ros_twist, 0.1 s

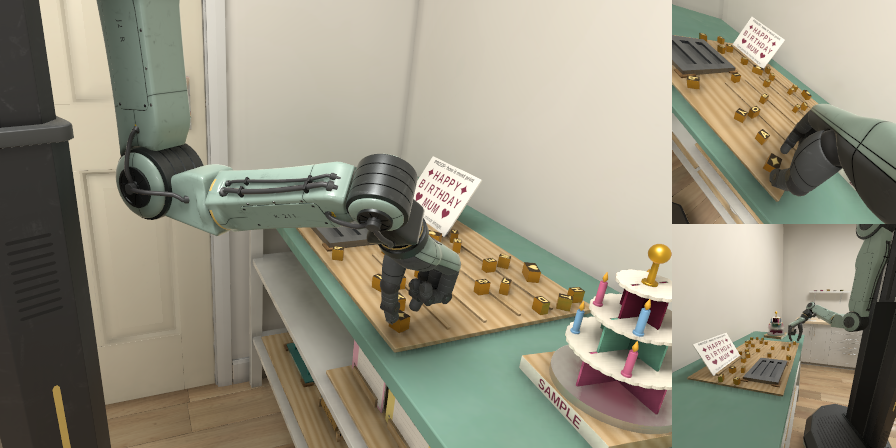R 317 -303 53, 5 14 -99, 99 -10 3, 17, tips 20 31 149, 20 82 150, 8 52 90, -13 49 80. Base. Camera -246 -674 452, 68 63 -38, 70 -71 6

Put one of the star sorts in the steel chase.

twist: {linear: {x: -0.002, y: 0.015, z: -0.051}, angular: {x: 0.00, y: 0.00, z: 0.00}}
gripper: {position: 0.014}
thumb: {thumb_x: 0.000, thumb_y: 0.000, thumb_z: 0.000}
index: {index_x: 0.002, index_y: 0.002, index_z: 0.014}
middle: {middle_x: 0.000, middle_y: 0.000, middle_z: 0.000}
ring: {ring_x: 0.000, ring_y: 0.000, ring_z: 0.000}
cmd_vel: {linear: {x: 0.000, y: 0.000}, angular: {z: 0.00}}
